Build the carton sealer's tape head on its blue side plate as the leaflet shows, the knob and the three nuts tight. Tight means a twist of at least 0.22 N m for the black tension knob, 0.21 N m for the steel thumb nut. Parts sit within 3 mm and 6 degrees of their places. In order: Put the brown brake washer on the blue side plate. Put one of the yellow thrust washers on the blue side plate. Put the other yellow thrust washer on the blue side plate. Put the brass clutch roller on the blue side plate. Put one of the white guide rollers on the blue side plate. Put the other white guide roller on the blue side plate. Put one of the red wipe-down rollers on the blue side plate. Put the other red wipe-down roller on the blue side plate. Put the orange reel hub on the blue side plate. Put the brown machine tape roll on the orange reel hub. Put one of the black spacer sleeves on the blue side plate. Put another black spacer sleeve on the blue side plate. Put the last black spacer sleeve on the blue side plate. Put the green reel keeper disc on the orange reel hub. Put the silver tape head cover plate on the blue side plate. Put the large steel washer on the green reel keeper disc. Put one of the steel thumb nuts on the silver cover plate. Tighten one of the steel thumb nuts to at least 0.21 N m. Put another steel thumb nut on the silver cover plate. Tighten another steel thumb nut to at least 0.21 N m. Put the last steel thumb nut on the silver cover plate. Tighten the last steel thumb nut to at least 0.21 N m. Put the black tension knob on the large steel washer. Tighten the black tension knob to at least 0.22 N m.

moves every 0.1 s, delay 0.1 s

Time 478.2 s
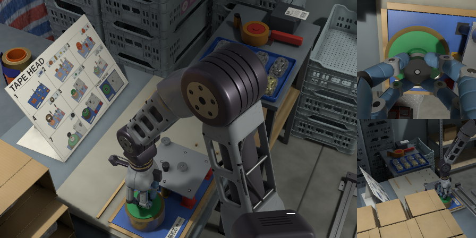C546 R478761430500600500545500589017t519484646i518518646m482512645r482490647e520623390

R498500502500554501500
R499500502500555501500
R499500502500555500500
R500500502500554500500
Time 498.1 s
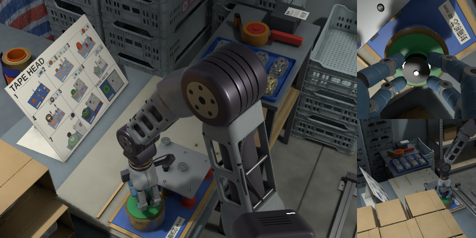C546 R478761430500600500546500411028t518478647i518522646m482522647r482478647e519623390

R500500500
Rt500503500i500499500m500498500r500502500
R500500500500501500500t500506500i500496500m500495500r500505500
R500500500500503500500r500505500
R500500500500504500500t500506500i500496500m500495500r500505500
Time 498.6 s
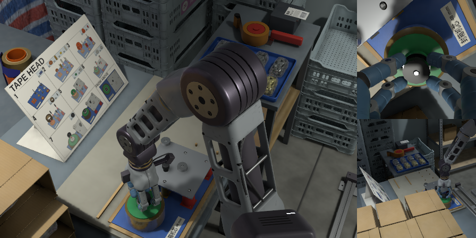C546 R478761430500600500547500412024t518480647i518521646m482520647r482479647e519623390

R500500500500506500500i500496500m500495500r500505500
R500500500500513500500t500501499i500496500m500495500r500505500
R500500500500522500500i500496500m500500499r500501500
R500500500500535500500t500506498i500497499m500495498r500505498
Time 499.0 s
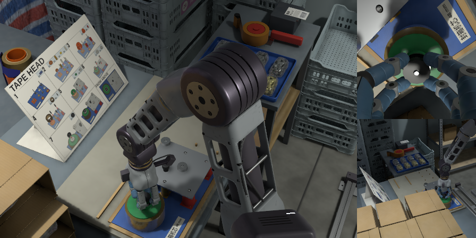C546 R478761431500600500538500407017t518483648i518517647m482517647r482484647e519623390

R500500500499546500500t500511497i500492497m500489496r500510496
R500500500499552500500t500514495i500487494m500483493r500515493
R500500499500554501500i500486494
R500500499500555501500
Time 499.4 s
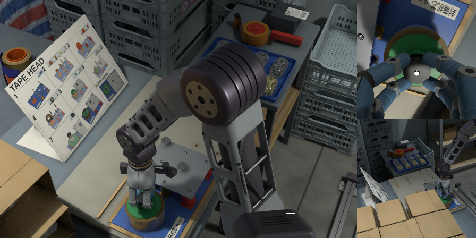C546 R478761431500600500479500402013t519486647i518515646m482516647r482486646e519623390

R500500499500555500500m500485494r500513495
R500500500499554500500i500488495
R500500500499554501500
R500500499500554501500
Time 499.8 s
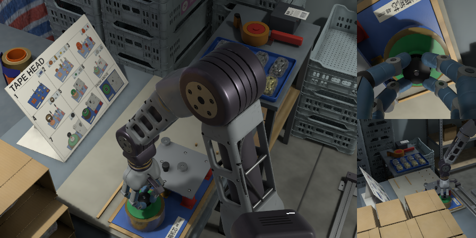C546 R478762431500600500416501445012t519486646i518514646m482515646r482486646e519624390

R500500499500555500500
R500500500500555500500
R500500500499554501500
R500500500500554501500
